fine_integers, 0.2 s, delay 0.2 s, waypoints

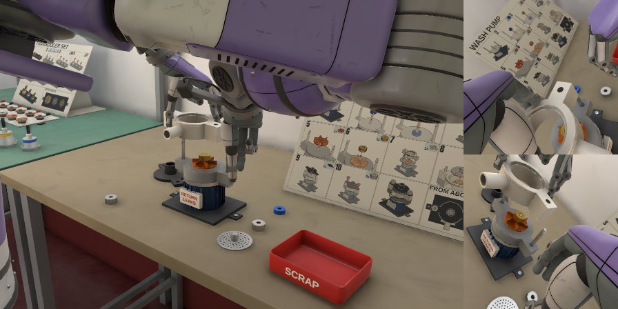R 392 -133 148, 0 0 -100, 87 49 0, 36, tips 15 21 124, 24 72 125, 7 72 125, -10 40 66. L 463 27 195, 0 0 -100, -75 66 0, 83, tips 15 1 125, 23 -99 127, 6 -95 125, -10 -43 55. Base. Camera -167 -525 416, 77 55 -33, 59 -81 3
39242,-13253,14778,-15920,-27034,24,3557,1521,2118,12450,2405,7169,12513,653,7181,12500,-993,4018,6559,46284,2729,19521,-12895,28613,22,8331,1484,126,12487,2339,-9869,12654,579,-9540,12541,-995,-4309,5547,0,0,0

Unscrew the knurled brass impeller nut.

43055,-6673,18091,-23630,-20743,41,3553,1488,2084,12450,2403,7173,12511,655,7185,12497,-994,4015,6483,44167,12274,19038,-11840,29100,98,6800,1567,-2244,12620,2241,-8965,12861,641,-8169,12426,-992,-4264,5582,-65,53,2
